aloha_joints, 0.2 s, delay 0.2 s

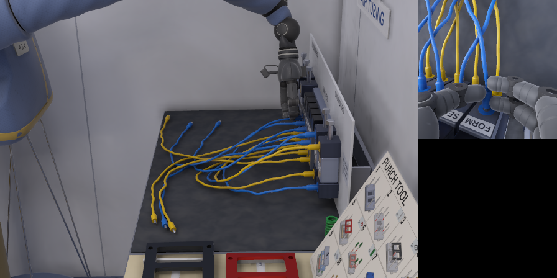R joints 110 -5 -134 64 -76 26 61, 930 -17 106, 5 -36 -93, -1 93 -36, 3, tips 0 -14 160, 15 8 161, -15 14 161. Torso joints 648. Base. Camera 774 -1791 821, -5 91 -40, 100 4 -3
[1.924, -0.094, -2.346, 1.122, -1.325, 0.456, 1.064, 0.02, 0.000, -0.014, 0.160, 0.015, 0.008, 0.161, -0.015, 0.014, 0.161, 0.648, 0.000, 0.000, 0.000]

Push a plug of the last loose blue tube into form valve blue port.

[1.914, -0.105, -2.357, 1.084, -1.325, 0.467, 1.041, 0.00, 0.000, -0.007, 0.156, 0.015, 0.005, 0.158, -0.015, 0.010, 0.159, 0.648, 0.000, 0.000, 0.000]
